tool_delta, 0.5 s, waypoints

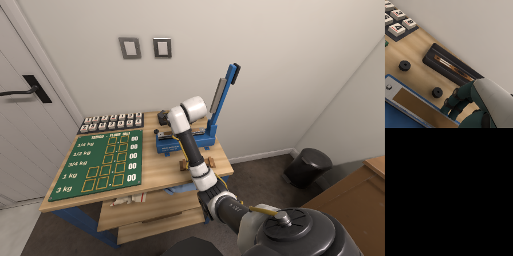R -23 460 491, -2 100 1, -24 -1 97, 24, tips 15 26 125, 24 65 125, 6 65 125, -10 41 60, -21 40 54. Base. Head -35 37. Camera 555, 4 67 75, 100 -5 0

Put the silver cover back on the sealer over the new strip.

R499500509500500500485t501508498i499496499m500496498r500500500l500500500 B500500500
